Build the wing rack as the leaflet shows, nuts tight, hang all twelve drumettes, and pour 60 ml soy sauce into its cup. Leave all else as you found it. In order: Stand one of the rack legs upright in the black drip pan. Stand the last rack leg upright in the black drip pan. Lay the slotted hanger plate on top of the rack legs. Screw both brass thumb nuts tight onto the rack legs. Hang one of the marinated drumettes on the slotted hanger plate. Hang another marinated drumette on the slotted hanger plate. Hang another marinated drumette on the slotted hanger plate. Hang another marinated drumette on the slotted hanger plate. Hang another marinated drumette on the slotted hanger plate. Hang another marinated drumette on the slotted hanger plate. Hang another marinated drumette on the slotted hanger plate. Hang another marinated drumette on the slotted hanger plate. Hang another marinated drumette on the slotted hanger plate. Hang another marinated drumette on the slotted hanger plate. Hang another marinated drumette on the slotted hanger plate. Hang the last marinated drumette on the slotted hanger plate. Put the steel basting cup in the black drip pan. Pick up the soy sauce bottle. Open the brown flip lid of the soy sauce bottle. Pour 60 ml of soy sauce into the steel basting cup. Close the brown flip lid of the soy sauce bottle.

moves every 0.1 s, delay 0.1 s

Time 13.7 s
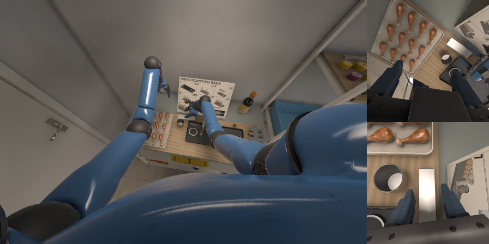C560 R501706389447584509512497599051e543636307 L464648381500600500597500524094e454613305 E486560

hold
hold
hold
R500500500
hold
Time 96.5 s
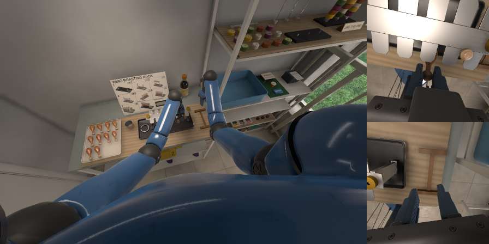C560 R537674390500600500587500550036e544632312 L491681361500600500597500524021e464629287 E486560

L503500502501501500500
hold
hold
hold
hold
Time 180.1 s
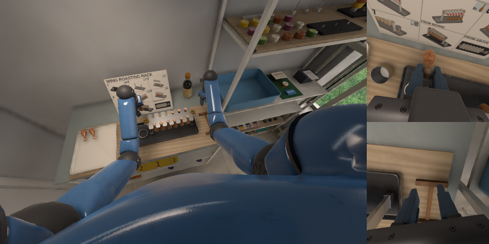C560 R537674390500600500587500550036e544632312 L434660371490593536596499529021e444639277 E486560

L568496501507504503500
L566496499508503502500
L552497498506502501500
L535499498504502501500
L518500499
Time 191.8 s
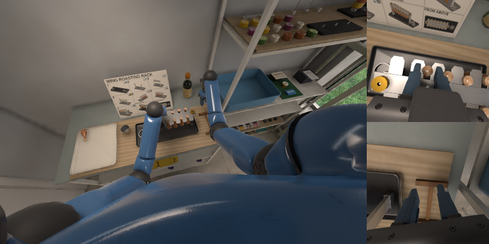C560 R537674390500600500587500550036e544632312 L461659358489587549597500523028e451645261 E486560

L500494497
L501489495
L502485495
L498485494
L477485490499498500500
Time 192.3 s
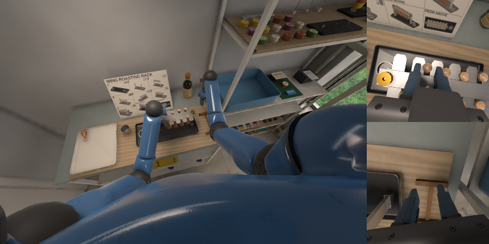C560 R537674390500600500587500550036e544632312 L461653356489587549597500523028e451645262 E486560

L454488487498497500500
L440498488497497499500
L434508489497496499500
L433515490497496499500
L435520492497497499500
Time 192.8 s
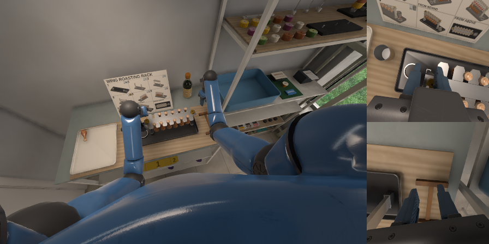C560 R537674390500600500587500550036e544632312 L430654350487589544596499529028e442647258 E486560

L436523493498497500500
L436524492498496500500
L436525492498496500500
L436525492498497500500
L436524491498497500500
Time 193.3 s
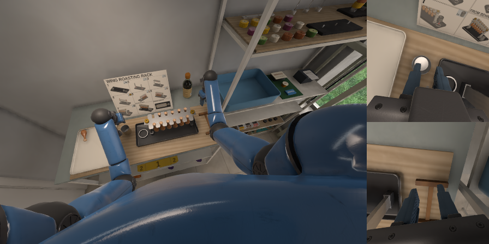C560 R537674390500600500587500550036e544632312 L395668346486591539594499535028e433646256 E486560

L436523490498497500500
L435523488498497500500
L435521487498497500500
L436519486498497500500
L435518485498497500500
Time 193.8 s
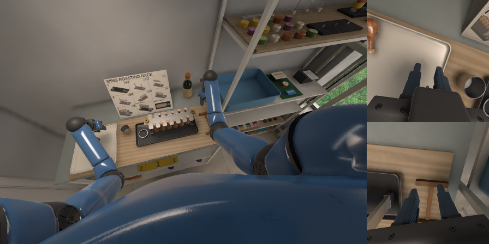C560 R537674390500600500587500550036e544632312 L359680339486593535592499540028e419643260 E486560

L435517483498497500500
L438515482498497500500
L451511485498498500500
L466506490
L483502495499499501500
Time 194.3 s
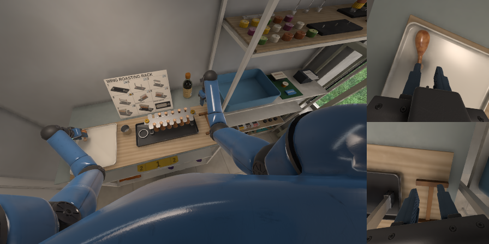C560 R538674390500600500587500550036e544632312 L331687331486594532590499543028e403634264 E486560

L495500499
hold
hold
L500512502500498500500
L499524502500496500500
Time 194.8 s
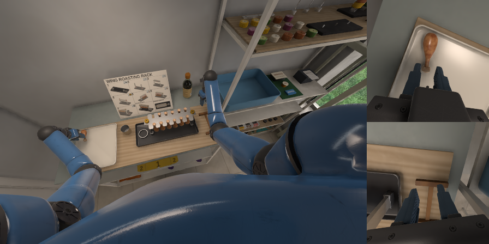C560 R537674390500600500587500550036e544632312 L329690331485594531589500545028e402633264 E486560

L499525502
L499518501
L500509500
hold
L501500499
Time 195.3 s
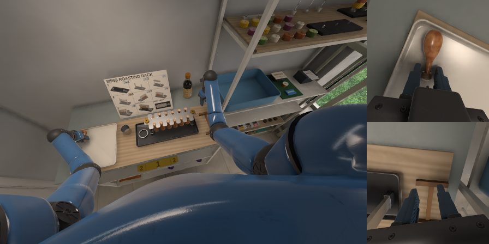C560 R537674390500600500587500550036e544632312 L329698331484594530588500547028e401633265 E486560

L500500499500500500490
L500500500
hold
hold
hold
hold
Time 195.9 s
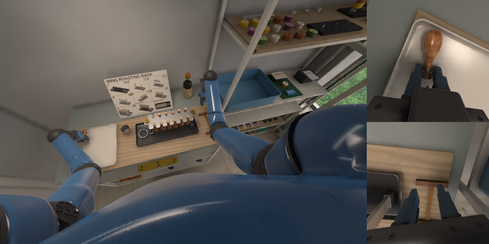C560 R537674390500600500587500550036e544632312 L329698331484594530588500547020e401633265 E486560

hold
L500499500500500500497
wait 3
L499494501500500500496
L498487504500500500509
L496477508
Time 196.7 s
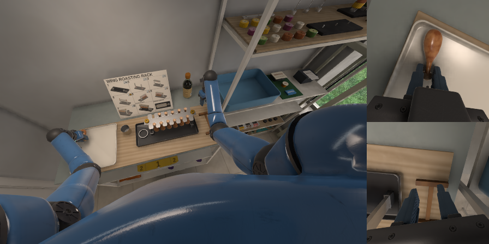C560 R537674390500600500587500550036e544632312 L328695332484594530588500547020e401632266 E486560

L494468511
L493464513
L497464514500500500509
L514468517501501500500
L534473522502502500500
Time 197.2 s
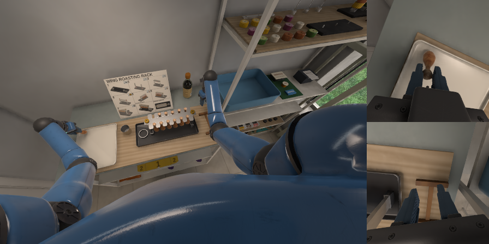C560 R538674390500600500587500550036e544632312 L328677339484594531589500546021e399629270 E486560

L548477524502503501500
L555478523502504501500
L558481520502504501500
L559483518503504500500
L560486516503504500500
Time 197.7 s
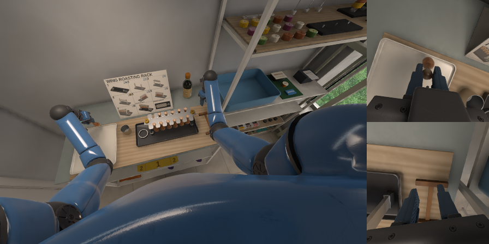C560 R537674390500600500587500550036e544632312 L358666351484592536591500541021e414636270 E486560

L560488514502504500500
L562490513502503500500
L563491513502503501500
L563492513503504501500
L562492512503504500500
